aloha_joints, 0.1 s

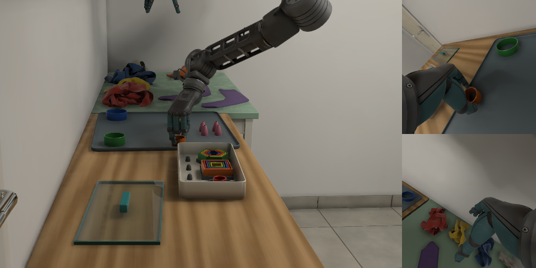R joints 47 86 -62 137 -135 61 -118, 432 -299 349, 1 1 -100, 100 0 1, 96, tips 15 -12 123, 21 106 124, 4 106 125, -13 107 122. L joints 11 51 -55 96 4 -74 112, 410 380 29, -1 0 -100, -54 -84 1, 25, tips 15 -18 124, 15 -72 125, 7 -43 74, -10 -40 66. Torso joints 544. Base. Camera 508 1805 447, -11 -96 -27, -99 11 2
[0.193, 0.894, -0.955, 1.674, 0.073, -1.288, 1.963, 0.26, 0.015, -0.018, 0.124, 0.015, -0.072, 0.125, 0.007, -0.043, 0.074, -0.010, -0.040, 0.066, 0.828, 1.498, -1.074, 2.400, -2.353, 1.071, -2.055, 1.00, 0.015, -0.012, 0.123, 0.021, 0.106, 0.124, 0.004, 0.106, 0.125, -0.013, 0.107, 0.122, 0.544, 0.000, 0.000, 0.000]

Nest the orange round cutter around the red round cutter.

[0.193, 0.895, -0.955, 1.674, 0.073, -1.288, 1.963, 0.08, 0.016, -0.027, 0.123, 0.016, -0.063, 0.123, 0.007, -0.043, 0.072, -0.010, -0.040, 0.064, 0.828, 1.498, -1.074, 2.400, -2.353, 1.071, -2.055, 1.00, 0.015, -0.012, 0.123, 0.021, 0.106, 0.124, 0.004, 0.106, 0.125, -0.013, 0.107, 0.122, 0.545, 0.000, 0.000, 0.000]
